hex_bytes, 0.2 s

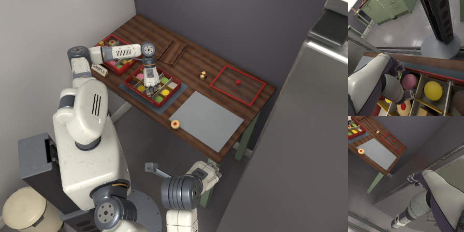R 54 838 313, 0 100 0, 58 0 81, 96, tips 15 -12 123, 21 106 124, 4 106 125, -13 107 122, -28 104 102. L -144 1196 946, 0 100 0, -11 0 99, 23, tips 15 -20 124, 15 -72 125, 6 -44 66, -10 -41 60, -22 -41 54. Base. Camera 1238, -1 83 55, 100 1 0

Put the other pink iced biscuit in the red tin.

8008008008008008000008008008008008008008008008008008008008008008007FA8037E6800800800C3F7FA84680B7F57BD80B800800800800800800800800800800800800
